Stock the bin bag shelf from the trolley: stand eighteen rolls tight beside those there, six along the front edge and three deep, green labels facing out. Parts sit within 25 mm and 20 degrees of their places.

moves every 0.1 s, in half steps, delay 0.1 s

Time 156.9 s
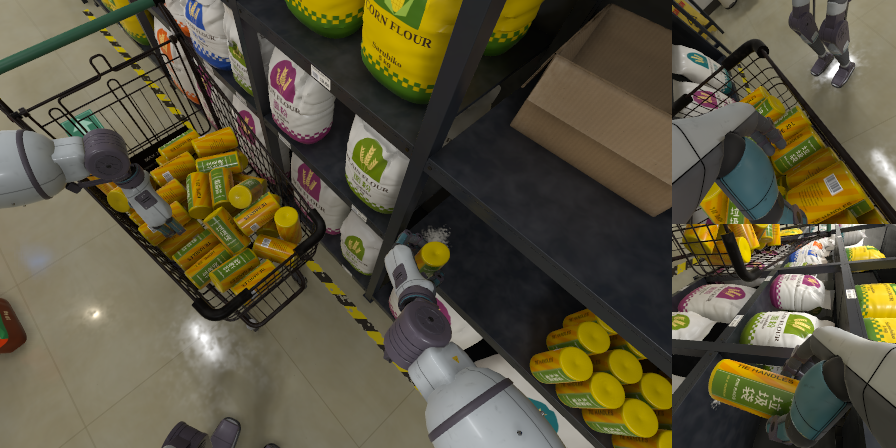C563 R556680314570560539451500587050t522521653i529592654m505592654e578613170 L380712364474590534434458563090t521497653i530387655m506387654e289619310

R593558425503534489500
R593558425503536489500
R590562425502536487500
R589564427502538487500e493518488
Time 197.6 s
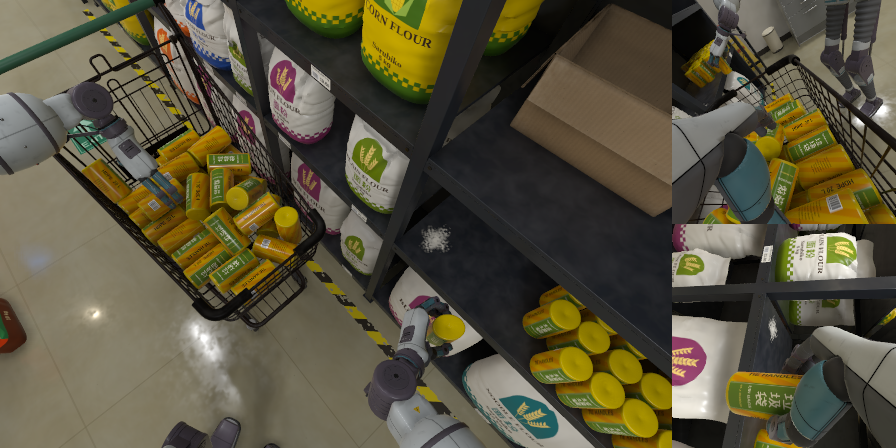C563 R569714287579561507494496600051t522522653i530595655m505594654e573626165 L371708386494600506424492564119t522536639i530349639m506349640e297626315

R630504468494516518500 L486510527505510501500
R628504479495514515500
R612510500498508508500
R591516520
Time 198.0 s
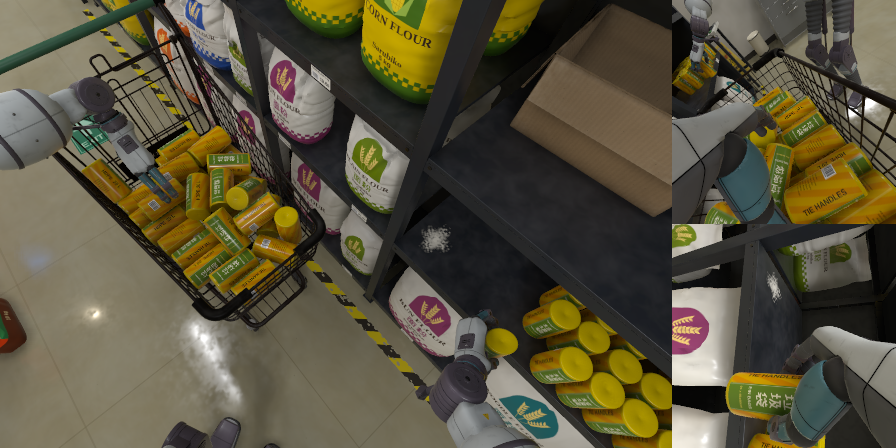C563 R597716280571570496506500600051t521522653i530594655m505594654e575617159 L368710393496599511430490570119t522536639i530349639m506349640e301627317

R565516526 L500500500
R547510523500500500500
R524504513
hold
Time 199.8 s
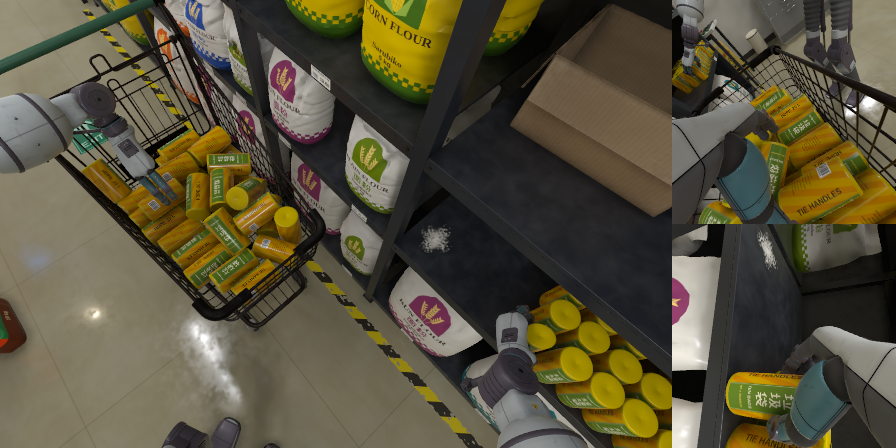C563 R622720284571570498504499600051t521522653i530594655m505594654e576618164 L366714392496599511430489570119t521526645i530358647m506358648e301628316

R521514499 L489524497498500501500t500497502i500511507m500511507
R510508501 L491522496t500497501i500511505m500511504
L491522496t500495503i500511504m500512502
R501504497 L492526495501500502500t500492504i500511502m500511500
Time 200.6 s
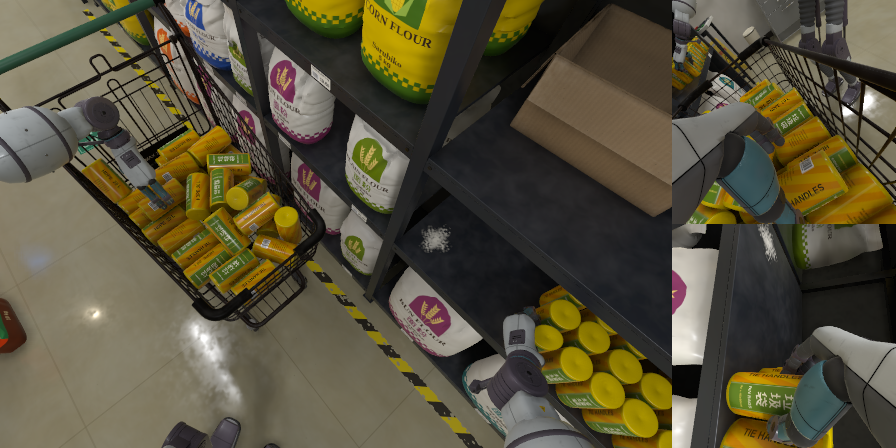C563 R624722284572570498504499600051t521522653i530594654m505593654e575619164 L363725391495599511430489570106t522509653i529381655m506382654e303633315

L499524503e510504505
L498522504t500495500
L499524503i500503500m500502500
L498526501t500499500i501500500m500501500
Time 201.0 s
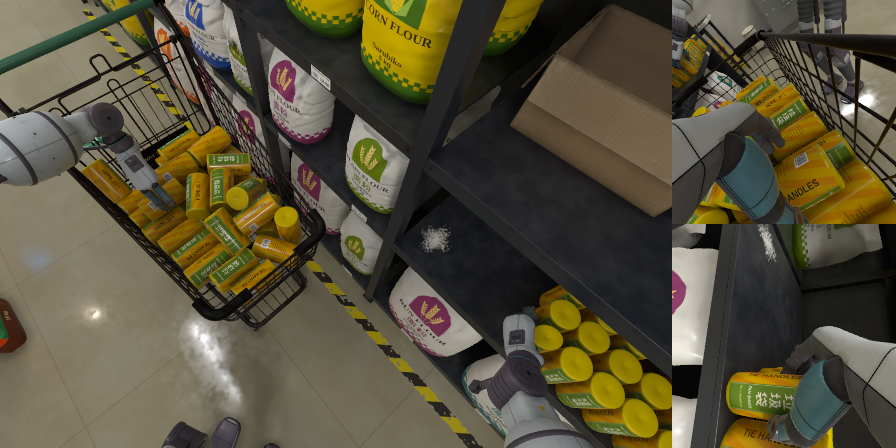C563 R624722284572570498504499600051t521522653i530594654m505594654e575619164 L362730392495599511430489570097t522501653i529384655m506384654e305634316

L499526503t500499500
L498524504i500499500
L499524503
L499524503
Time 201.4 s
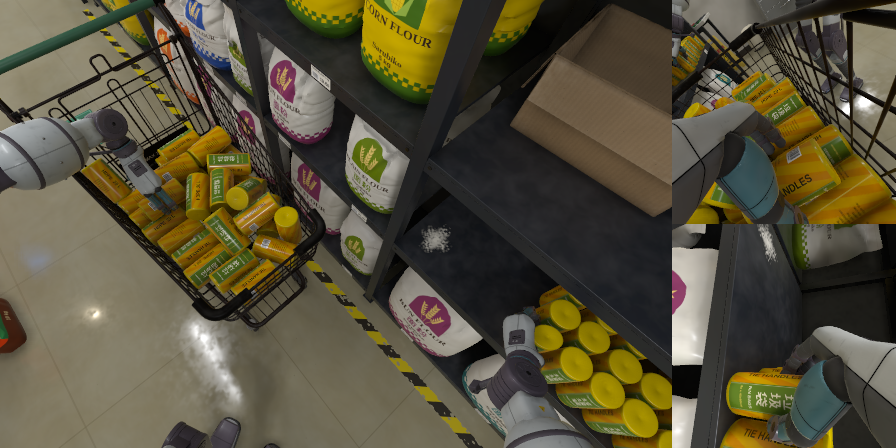C563 R624722284572570498504499600051t521522653i530594654m505593654e575619164 L362735392495599511430489570095t522500653i530384655m506384654e307636316

L499526503
L499526503
L499522503
L501514502
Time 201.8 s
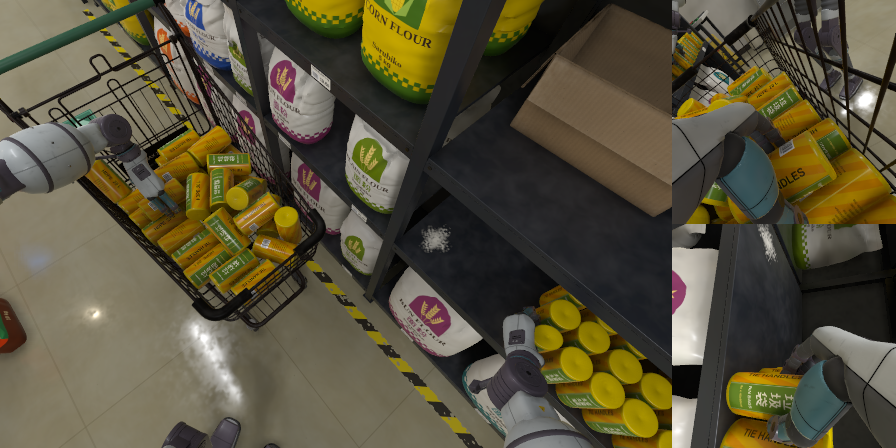C563 R624722284572570498504499600051t521522653i530594654m505594654e575619164 L362741393495599511430489570095t522500653i530384655m506384654e311640316

hold
hold
hold
Rt501511499i500493499m500497500 Lt500497500i500503500m500504500
Rt500499500i500499500m500499500 Lt500495500i500505500m500505500
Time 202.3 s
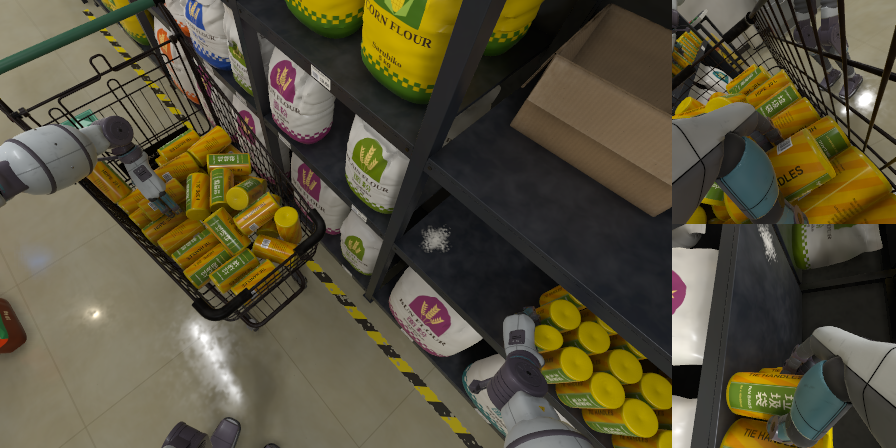C563 R624722284572570498504499600052t521522653i530595655m505594654e575619164 L362742393495599511430489570094t522499653i530385655m506385654e311640316

Ri500501500m500501500 Li500505500m500505500
Lt500496500i500505500m500505500
R502502499t500501500i500501500m500501500 Lt500496500i500505500m500505500
Rt501500500m500501500 Lt500496500i500505500m500505500
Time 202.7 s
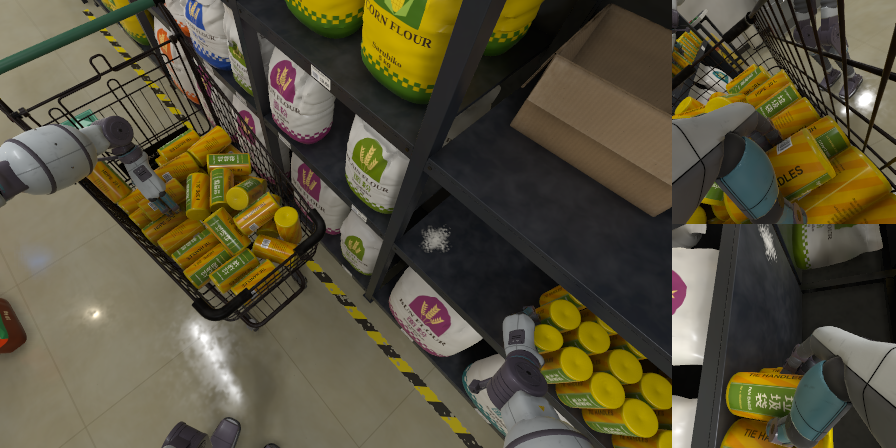C563 R624722284572570498504499600057t521519653i530597655m505596654e575619164 L362742393495599511430489570084t522495653i529390655m506391654e311640316

Rt500496500i500504500m500504500 Lt500496500i500505500m500505500
Rt501492500i500508500m501509500 Lt500496500i500505500m500505500
Rt500488500i500512500m501514500 Lt500496500i500505500m500505500
Rt500491500i500508500m501515500 Lt500496500i500505500m499500500
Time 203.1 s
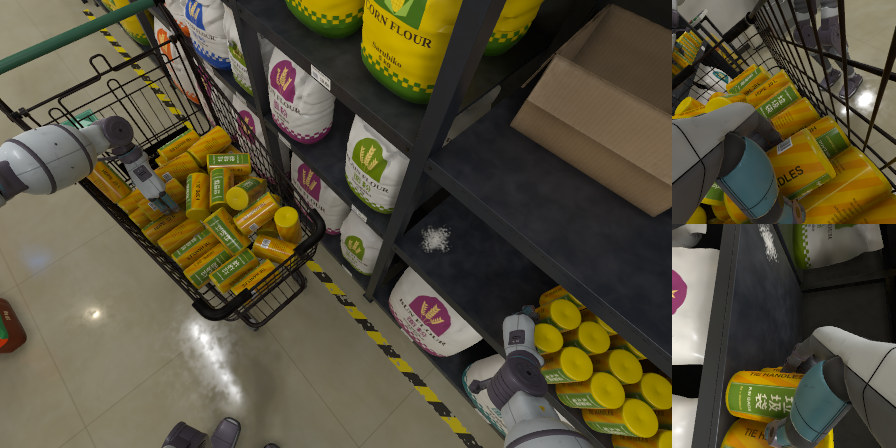C563 R624722284572570498504499600068t521514653i530603655m505602654e575619164 L362742393495599511430489570073t522490653i529396655m506396654e311640316

Rt500496500i500503500m501512500 Lt500496500i500499500m500499500
Lt499500500i501500500m499500500
Rm500503500 Lt500492500i500506500m500504500
Rm499500500 Lt501484499i500513499m500507499
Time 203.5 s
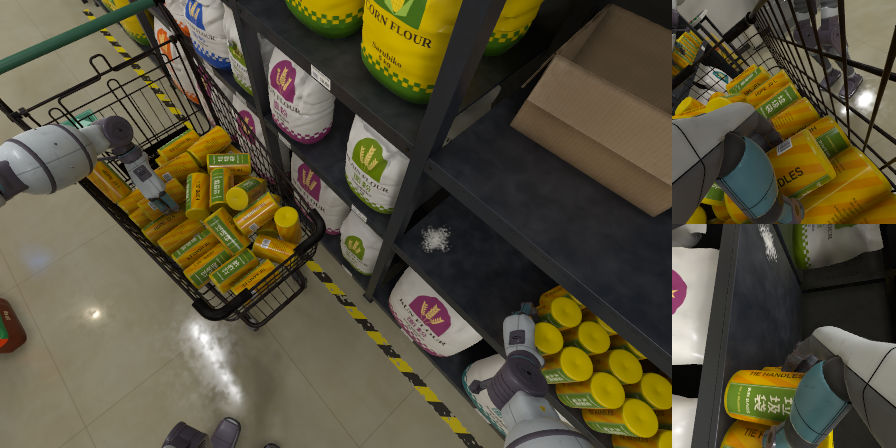C563 R624722284572570498504499600084t521507653i530609655m507615654e575619164 L362742393495599511430488570070t521488653i530397655m506396654e311640316

Rm499495501 Lt502476497i500516498m500509498
Rm499494501
R493494500m500494500 Lt501476497i500517498m500510499
R478484499m500497500 Lt501477497
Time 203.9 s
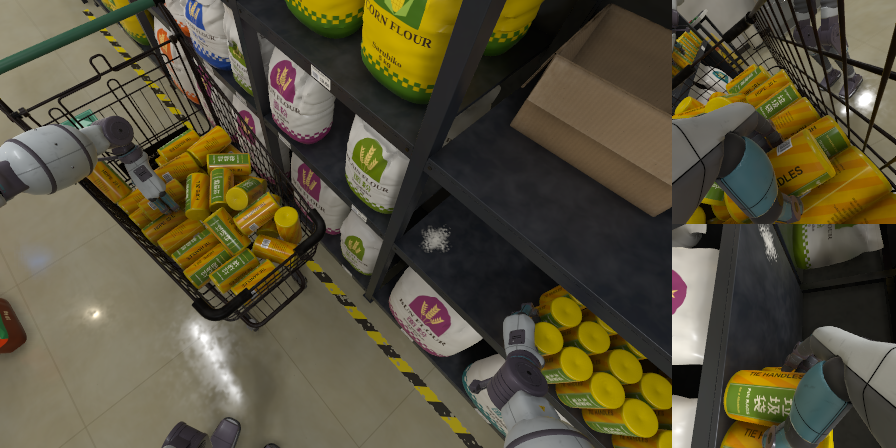C563 R624722284572570498504499600082t521507653i530608655m506610655e575619164 L362742393495599511430489570062t522483653i530401654m505400654e311640316

R457470498 Lt501477497i499517498m501510499
R435458497
R415454498
R397454497503500501500
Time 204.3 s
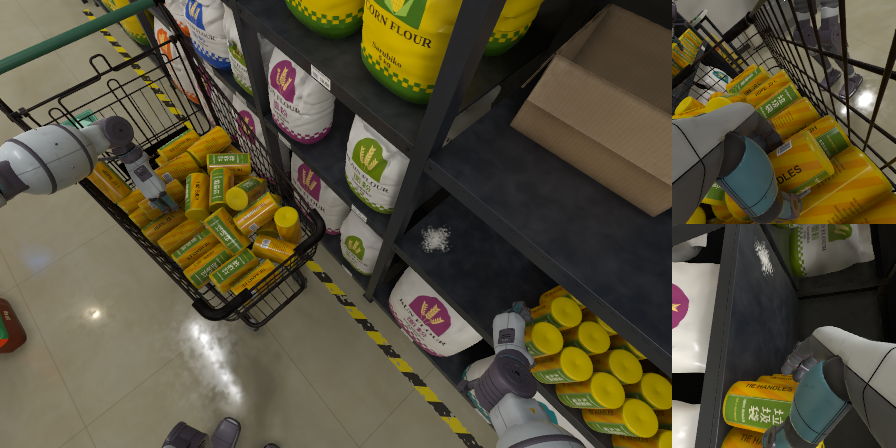C563 R614715283572570498504499600081t521507653i530608655m506608655e576616161 L362742393495599511430489570056t521480653i530405654m506404654e311640316

R386454505507498503500
R387452526509494504500e502494499
R389450541513492506500e503502512 L500488500
R392450549516492507500e501510518 L502470499
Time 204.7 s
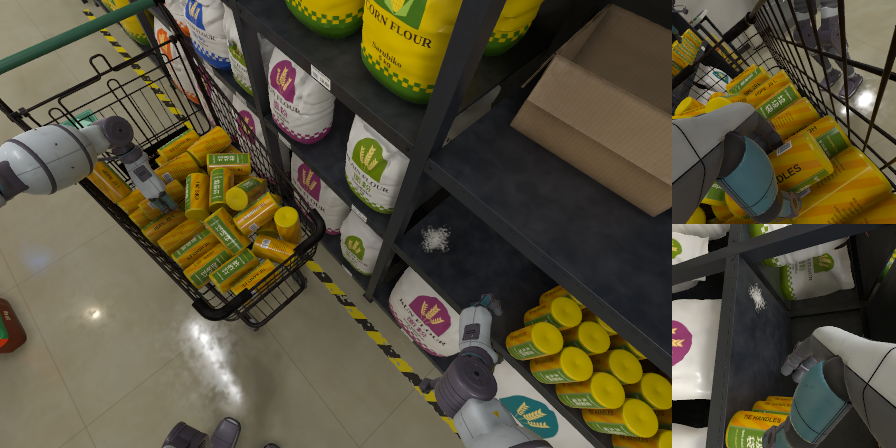C563 R590705287570571505501493600081t521507653i530608655m506608655e576614158 L362742393495599511430489570053t522479653i530405654m506404654e311640316

R392450549516492507500e499516522 L502444499
R392448549515492505500e498520527 L503414498
R392450546515492505500e498524532 L504396495497498499500
R392452546516492507500e496530535 L510384494497494499500t501477495i500517497m500510498
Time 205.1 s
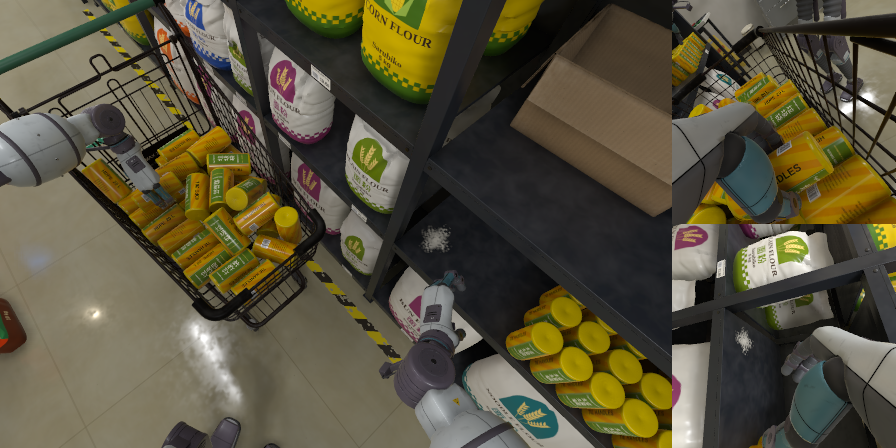C563 R566694297566573517495482598081t521507653i530608655m506608655e576617162 L362728393494599511430488570053t521478653i530405654m506405654e305635316

R393450548516492507500e494532541 L531388493495482496500
R392448549516492507500e493536546 L560406487489464490500
R391452547516492507500e490540553 L582428481484452489500
R392452549515492505500e488544558 L588438480484448489500
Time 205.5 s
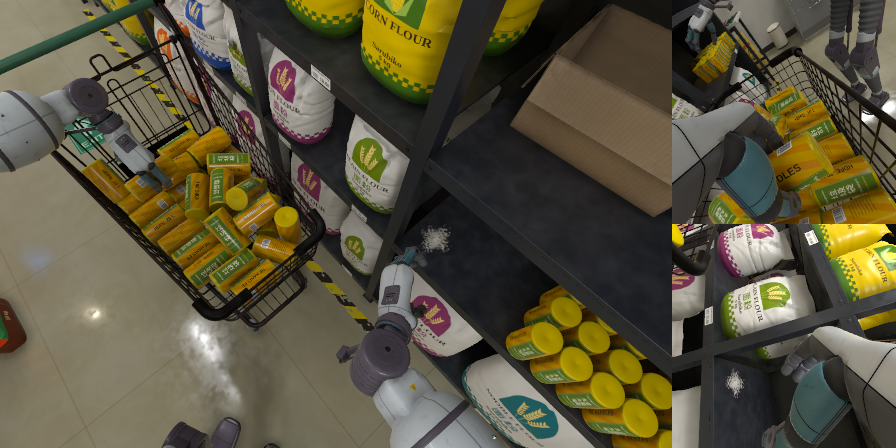C563 R543683307561574529491470595081t521507653i530608655m506608655e575623171 L371707390497600505417494556051t521478653i530407654m506406654e298626315

R394446550516492504500e484544563 L589434481486446488500
R392450546518492506500e480546568 L586438476483448487500
R391450547518492506500e476546573 L589436477482448485500e484486493
R392450549516492507500e470548579 L587436478481448488500
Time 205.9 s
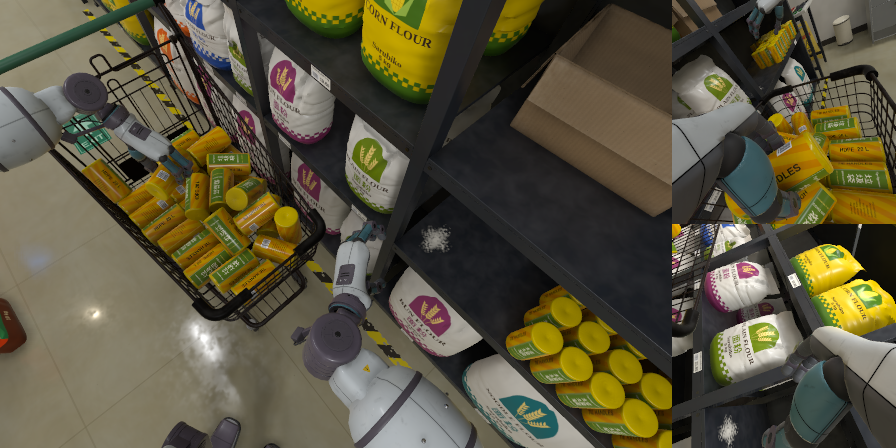C563 R519672318556572541487458590081t521507653i530608655m506608655e571633185 L390693385504600493402506521051t521478653i530407654m506406654e295625313

R392450549515492505500e465548582 L587436478481448488500
R392452546515492505500e460548585 L587440478479448489500
R392450546518492506500e457544587 L588438480478448487500
R393450548518492506500e450542588 L587438478478448487500
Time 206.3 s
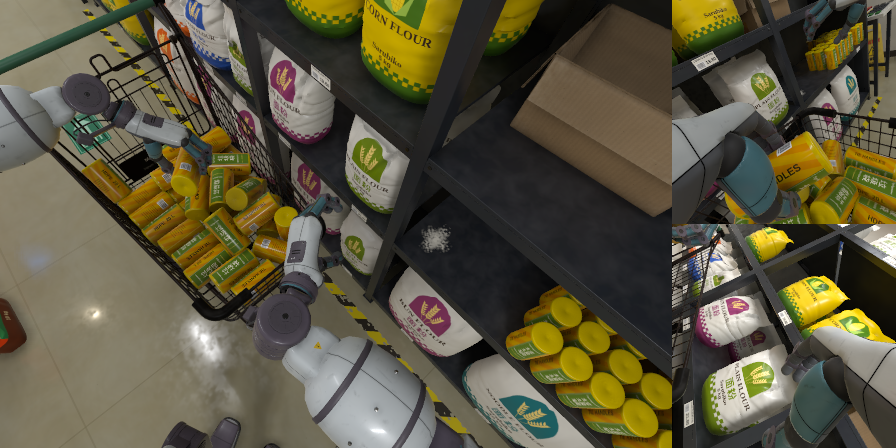C563 R496661328550569552485448584081t521507653i530608655m506608655e564643202 L409680380516597482403513482051t521478653i530407654m506406654e292621312

R393450548518492506500e444538590 L587436478478450487500
R392450546516492504500e439534588 L587436478477450488500
R391452547515490505500e436532588 L586438476475450489500
R393452548516490507500e434526584 L586440476475452489500
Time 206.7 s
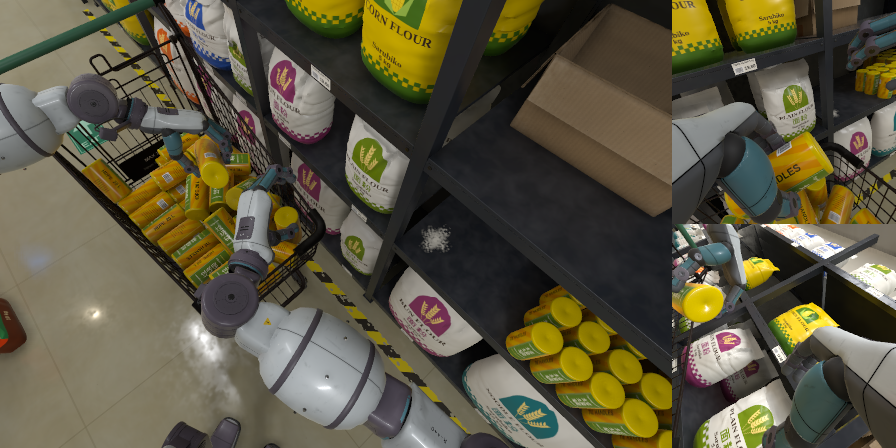C563 R473650339544564563483438576081t521507653i530608655m506608655e552652222 L428666374531591474417513445051t521478653i530407654m506406654e293619314

R402456543516492507500e435522579 L580444477478456490500
R412460537515494505500e440514567 L573448482480460491500
R430468531511494503500e450510553 L558458484481468493500
R444472524508496502500e461504540 L544466488486476492500
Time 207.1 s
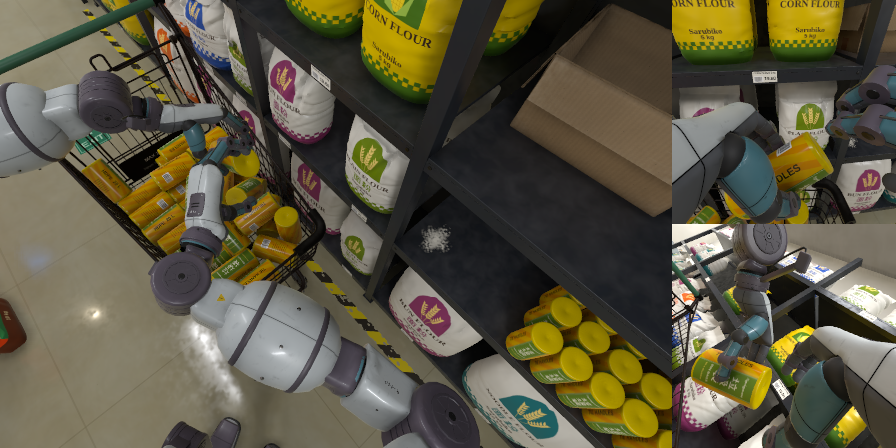C563 R451640349538559572482429568081t521507653i530608655m506608655e535657241 L446654370547584471441506420051t521478653i530407654m506406654e299618319

R464486515507496503500e475504524 L529480490491484496500
R485492507e492502510 L512488497
R498500501e500502500 L504498500500498500500t503478496
hold
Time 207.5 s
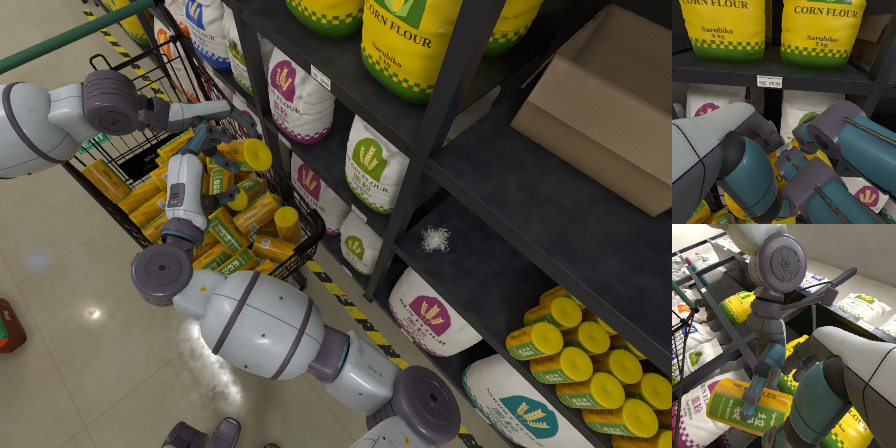C563 R446638351536557574481427566081t521507653i530608655m506608655e532657245 L450651369550582471447503415051t521478653i530407654m506406654e302620321

hold
hold
hold
R501500497 L499498498
R501502497 L499500498
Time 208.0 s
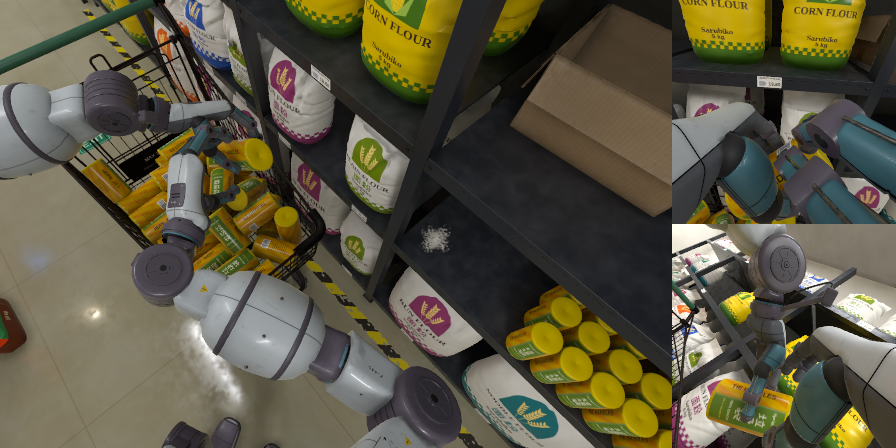C563 R446638351536557574481427566081t521507653i530608655m506608655e532657244 L451651369550582472447503415051t522478653i530407654m506406654e302620321

hold
hold
L500498500
R501500502t500501500i500499500m500499500
R510506513498496504500t500504500i500498500
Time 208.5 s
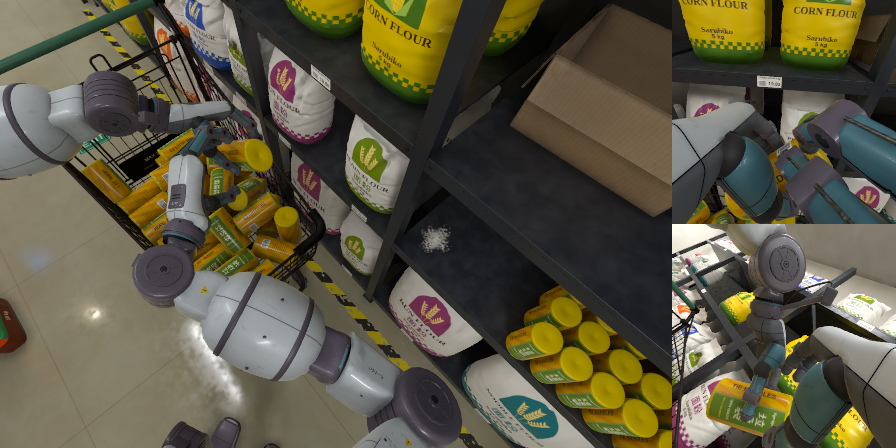C563 R446638351536557574481427566081t521507653i530608655m506608655e532657244 L450651368550582472447503415051t522478653i530407654m506406654e302620320

R518514526495490508500t500501500i500499500
R524524537495490508500
R524530539496490505500e522486487
R519532540498494504500e515490493
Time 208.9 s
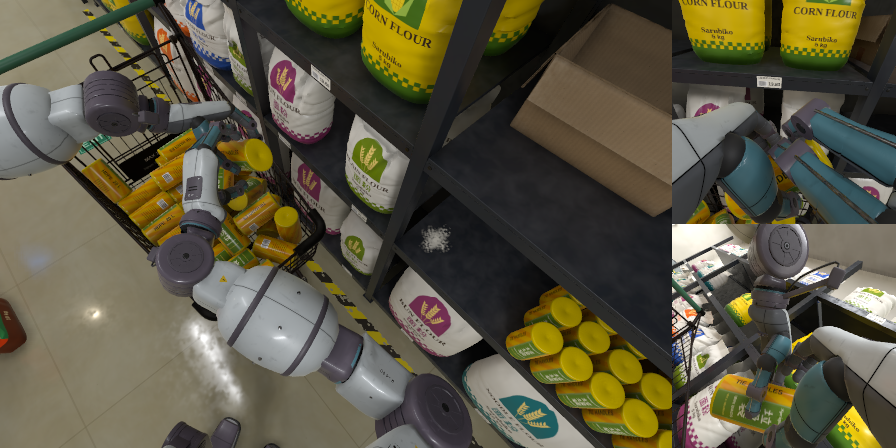C563 R449642357529561574481428567078t521509653i530607655m506608655e535656242 L451651368550582472447503415051t522478653i530407654m506406654e302620320

R516530537e505496497
R511528530
R509518523
R504510511
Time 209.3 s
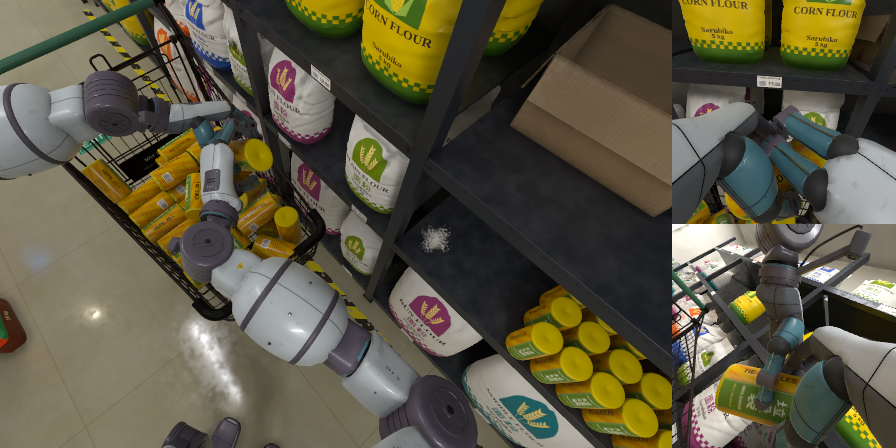C563 R452648365527562574480428567078t521509653i530607655m506608655e536655241 L450651369550582472447503415051t522478653i530407654m506406654e302619320

hold
hold
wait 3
R500498500
hold
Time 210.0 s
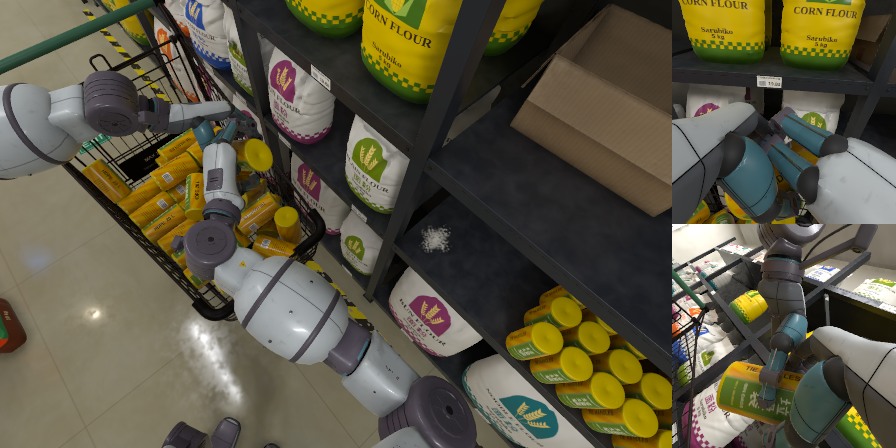C563 R453649365527562574480428567078t521509653i530607655m506608655e536655241 L450651368550582472447503415051t522478653i530407654m506406654e302619320

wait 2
Rt500504500i500497500m500496500
Rt500505500i500495500m500495500
Rt500505500m500495500
Rt500505500i500495500m500495500
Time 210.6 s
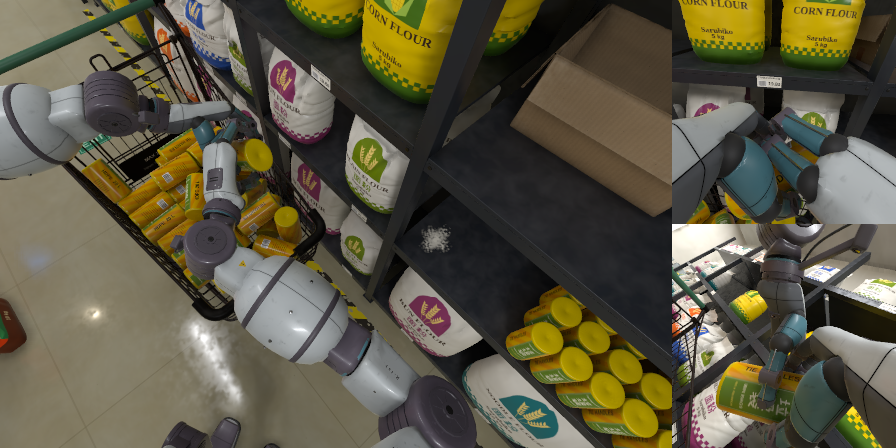C563 R453648365527562574480428567071t521512653i530604655m506604655e536655241 L450651368550582472447503415051t522478653i530407654m506406654e302619320

Rt500504500i500495500m500495500
Rt500504500i500501500m500495500
Rt500499500i500501500m500495500
Rm500499500
Rt500508499i500494499m500498499
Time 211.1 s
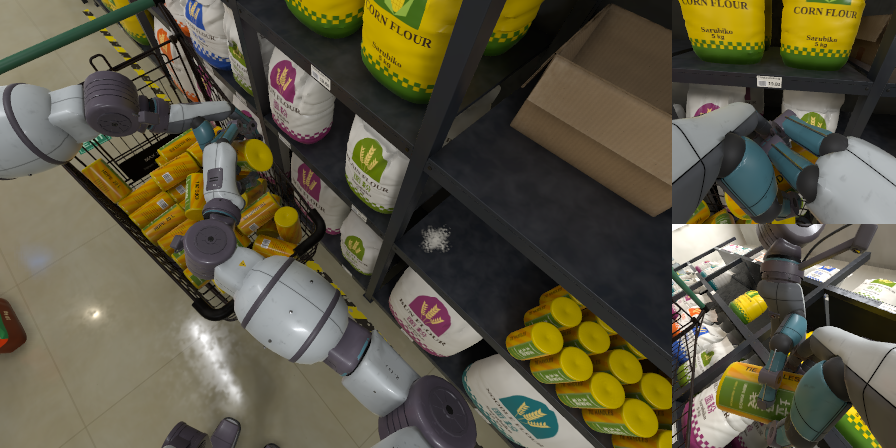C563 R453648365527562574480428567065t522515653i530602655m506598655e536655241 L450651368550582472447503415051t522478653i530407654m506406654e302619320

Rt501518498i500488499m500495498
Rt501525497i500484498m500492498
hold
Rt502523496i500483498m500490498
Rt502522496
hold
Rm500493499
hold
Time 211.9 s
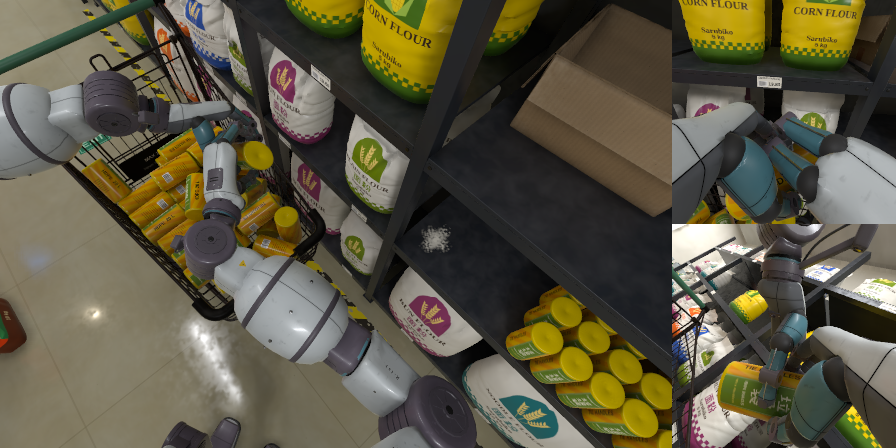C563 R453649365527562574480428567053t521521653i530596654m506593654e536655241 L450651368550582472447503415051t522478653i530407654m506407654e301619320

Lt501488498i500508499m500504499
L500500500t500499500i500501500m500501500
R500498500 Lt500501500i500499500m500499500
hold
R500496500 Lt500499500i500499500m500499500
L500498500t500499500
Lt500503500i500496500m500496500
Lt500506500i500492500m500491500
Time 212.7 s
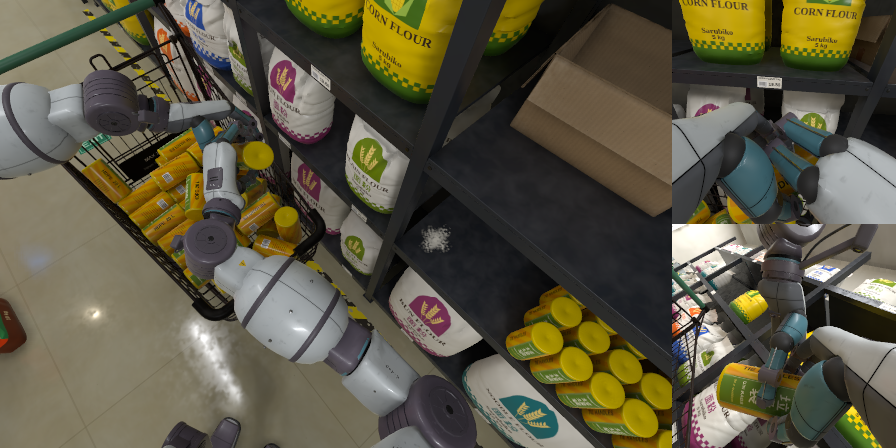C563 R453648365527562574480428567052t522521653i530595654m506593654e536655241 L450651369550582472447504415060t521483653i530403654m506403654e302619320

Lt500510500i500487500m500487500
L498498501t500511500i500488500m500488500
Lt500510500i500490500m500491500
Li500495500
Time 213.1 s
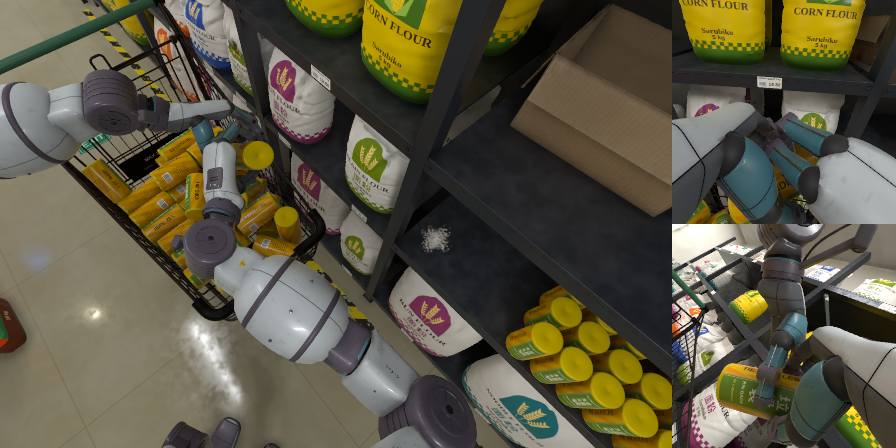C563 R453648365527562574480428567052t522521653i530595654m506593654e536655241 L450651369550582472447503415083t521493653i530390655m506390655e302619320

R509504492499500498500 L492490502
R527512483495502496500 L482470509
R551522472491506494500e533490469 L466452521498498501500
R571532459488510491500e544486457 L449446531500494504500
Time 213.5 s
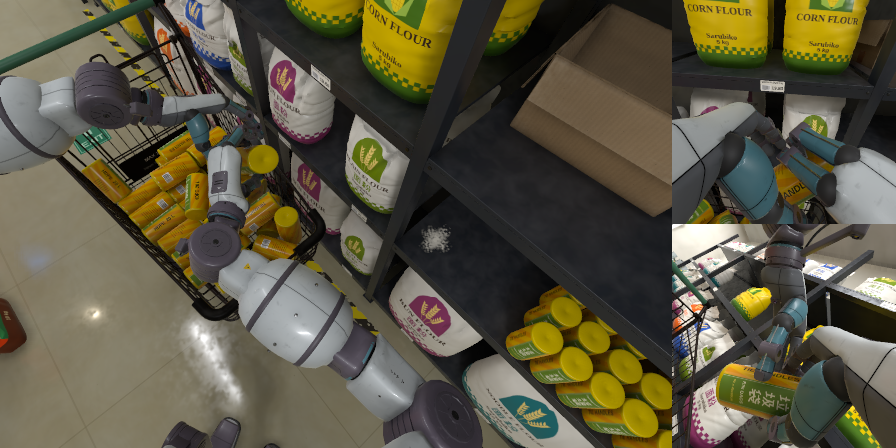C563 R457650363529563572479430569052t522521653i530594654m506594654e538655239 L448647370550582472447503415090t521498653i530387655m506387654e300618320

R587542450487512489500e550484444 L435474544501486513500
R597548444483512487500e552482436 L427526553500474523500
R603548442482514485500e553478433 L426570559500466531500t500499500
R606548443483514487500e550476432 L426586563502462534500
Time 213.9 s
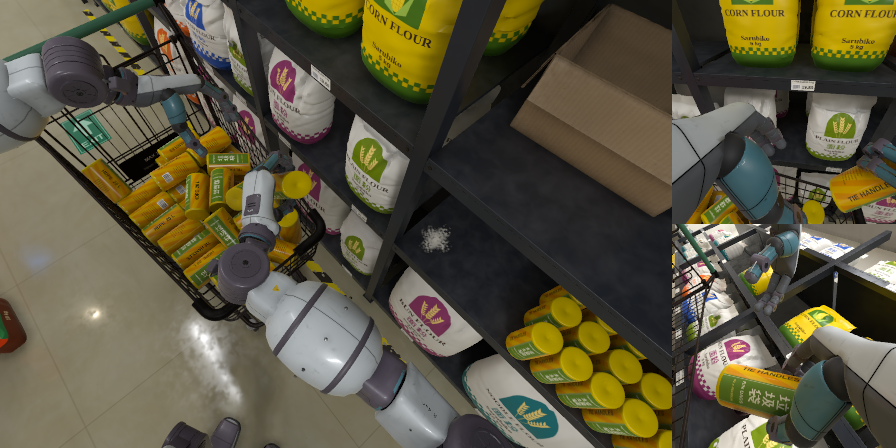C563 R476660352540567562480440577052t522521653i530594654m506594654e549652228 L433646380544587478459498409090t521498653i530387655m506387654e295612318

R607548445483514487500e546474433 L426588563502460534500
R606550443480514486500e541474433 L428588562499460533500
R605550441480516486500e538472435 L426588563499460533500
R603550442483516487500e533472435 L426588563499460533500
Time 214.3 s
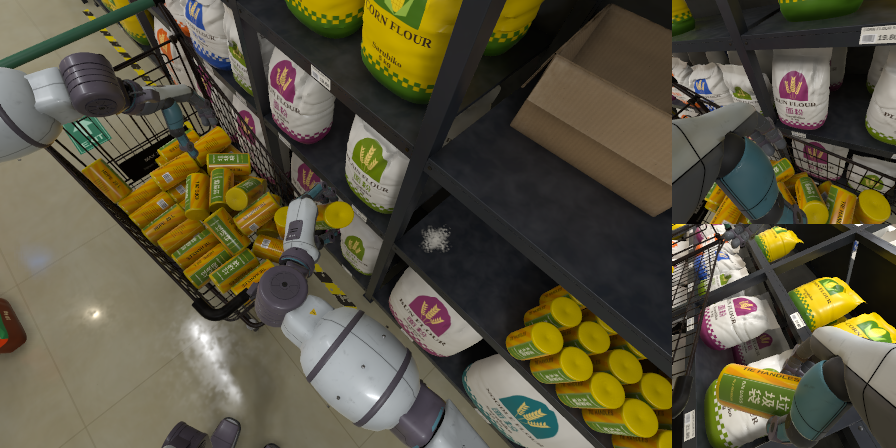C563 R499671339553569549483453586052t522521653i530594654m506594654e559646213 L417665394528595488488490401090t521497653i530387655m506387654e296613319

R603550442483514487500e532474436 L428590562497460534500
R606550443482514485500e528472439 L427588565496460533500
R606552443482514485500e524474443 L429590564496458533500
R606548443483514487500e521472445 L428586567495458531500
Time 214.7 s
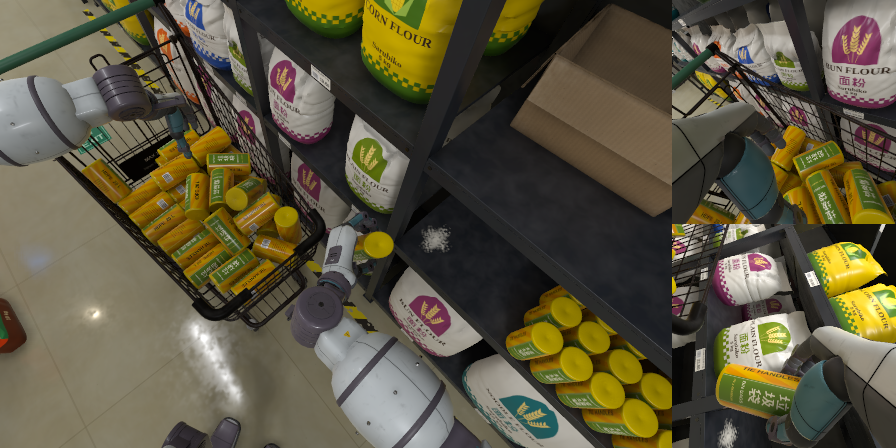C563 R525683325566568532488467594052t522522653i530594654m506594654e567639196 L398685410507599489524488404090t521497653i530387655m506387654e306619323

R605554441483514487500e518476449 L427592565495458531500
R604550444482514485500e516476453 L428588567495458531500
R603552442482516485500e512478458 L434582561495462526500
R603550442483516487500e510480462 L441572554496466524500
